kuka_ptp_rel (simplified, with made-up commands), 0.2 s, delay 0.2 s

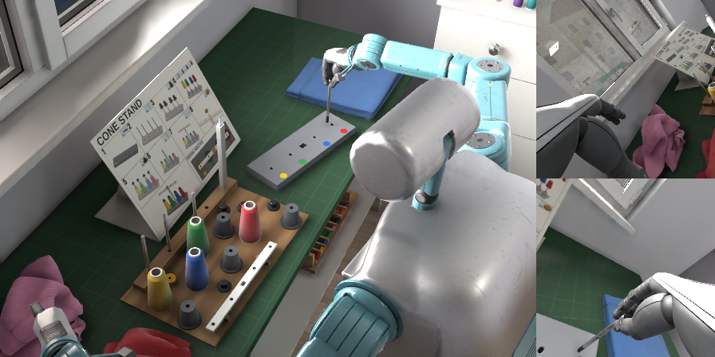R joints 84 74 -77 83 52 -49 48, 611 -554 905, 18 -8 -98, 89 -42 19, 0, tips 15 41 124, 24 54 126, 6 54 125. L joints 24 52 28 105 76 -80 -18, 515 460 996, 34 -14 -93, -88 31 -36, 96, tips 15 12 123, 21 -106 124, 4 -106 125. Torso joints 226. Base. Camera -173 812 2034, 43 -59 -69, -81 -59 0

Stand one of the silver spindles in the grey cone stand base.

R: PTP_REL {A1 -0.67, A2 1.19, A3 -0.09, A4 0.68, A5 0.15, A6 0.88, A7 0.04}
R: GRIP(0.4)
